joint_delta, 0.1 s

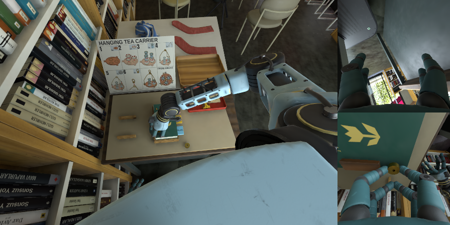R joints 61 46 -104 107 59 -45 -93, 385 -95 878, 10 32 -94, -96 28 0, 18, tips 18 -17 130, 19 17 131, -19 5 127, -19 -5 126. L joints -21 -1 4 52 -103 48 -86, 184 86 649, 24 -71 -66, 88 -12 46, 112, tips 19 66 131, 19 -66 131, -19 -66 131, -19 66 131. Torso joints 847. Base. Head -27 60. Camera 112 -31 1530, 44 -23 -87, -46 -89 0

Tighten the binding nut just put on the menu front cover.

R411501572546285407940485t500527486i500461474m500474482r500526482 E500499
